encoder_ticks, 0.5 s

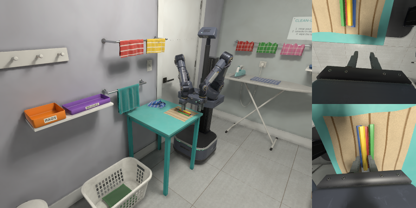R joints -35 54 -1 101 -25 39 -33, 397 39 36, 0 0 -100, 100 -2 0, 24. L joints -2 24 1 127 -37 36 -58, 351 205 78, 0 0 -100, -100 3 0, 36. Torso joints 443. Base. Camera 1764 925 796, -67 -62 -40, -68 73 1
1654,2662,2034,3202,1759,2489,1673,24,2031,2318,2056,3493,1630,2452,1388,36,443,0,0,2048

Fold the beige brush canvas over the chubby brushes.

1649,2579,2030,3302,1754,2474,1682,28,1983,2339,2059,3500,1622,2446,1451,36,443,0,0,2048
